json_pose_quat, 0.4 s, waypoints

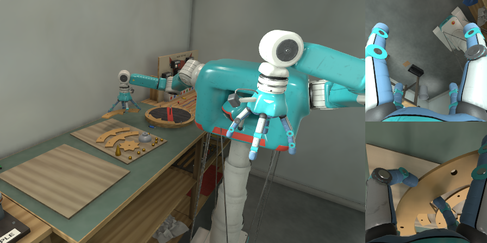R -46 -726 948, -1 -1 -100, 60 80 -1, 35, tips 0 -24 110, 91 0 113, 0 24 111, -93 0 111. L 484 124 1242, 0 0 -100, 0 -100 0, 126, tips 0 73 123, 73 0 123, 0 -73 123, -73 0 123. Base. Camera 1025 177 1504, -83 -40 -40, -46 89 7
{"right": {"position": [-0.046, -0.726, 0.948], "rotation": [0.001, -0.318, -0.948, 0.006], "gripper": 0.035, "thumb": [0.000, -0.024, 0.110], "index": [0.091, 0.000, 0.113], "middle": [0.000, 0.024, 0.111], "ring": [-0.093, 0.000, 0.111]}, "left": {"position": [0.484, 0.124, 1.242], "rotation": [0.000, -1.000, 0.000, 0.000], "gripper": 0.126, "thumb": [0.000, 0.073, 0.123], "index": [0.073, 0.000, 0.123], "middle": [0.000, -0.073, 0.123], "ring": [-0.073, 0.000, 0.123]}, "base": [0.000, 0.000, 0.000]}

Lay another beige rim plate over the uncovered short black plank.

{"right": {"position": [-0.185, -0.656, 0.948], "rotation": [0.000, -0.505, -0.863, 0.007], "gripper": 0.020, "thumb": [0.000, -0.018, 0.107], "index": [0.086, 0.000, 0.117], "middle": [0.000, 0.011, 0.104], "ring": [-0.088, 0.000, 0.115]}}
